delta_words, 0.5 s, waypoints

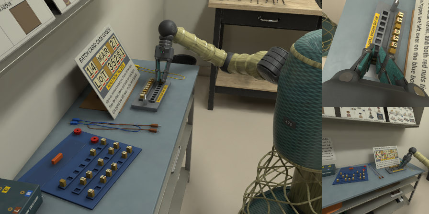R 7 877 1681, -13 85 -52, -97 1 25, 15. Base. Camera 939, 0 52 85, 100 -1 0

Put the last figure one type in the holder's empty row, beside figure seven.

R down 1 open 10 B500500500
